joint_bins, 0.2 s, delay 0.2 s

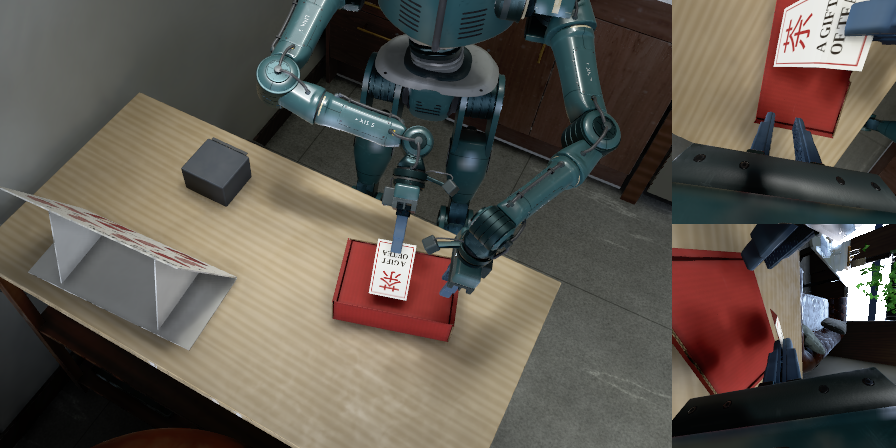R joints 75 14 -98 98 17 -80 5, 555 12 180, 82 2 -57, 57 2 82, 0. L joints 72 22 -70 60 79 -84 -54, 594 123 148, 2 -22 -97, -100 -3 -2, 26. Torso joints 459. Base. Camera 1303 65 1314, -56 -13 -82, -25 97 1

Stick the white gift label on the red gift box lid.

124 129 125 129 123 128 131 0 128 128 128 128 128 128 128 60 128 128 128 128
